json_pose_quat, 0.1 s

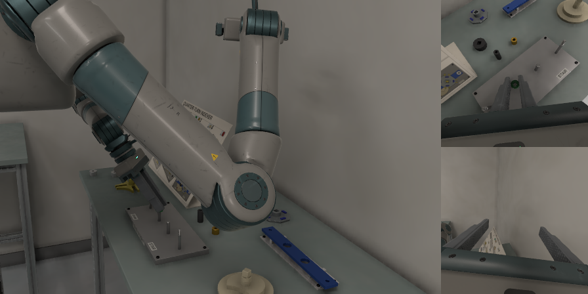R 557 -11 551, 39 92 -7, 92 -39 -3, 128. L 360 90 65, 48 -31 -82, -53 -85 0, 20. Base. Camera 26 -990 592, 41 86 -30, 91 -42 4
{"right": {"position": [0.557, -0.011, 0.551], "rotation": [0.385, -0.617, -0.394, -0.562], "gripper": 0.128}, "left": {"position": [0.360, 0.090, 0.065], "rotation": [0.084, 0.916, -0.264, 0.289], "gripper": 0.020}, "base": [0.000, 0.000, 0.000]}

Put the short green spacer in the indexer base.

{"right": {"rotation": [0.385, -0.618, -0.394, -0.561]}, "left": {"position": [0.360, 0.089, 0.046], "gripper": 0.000}}
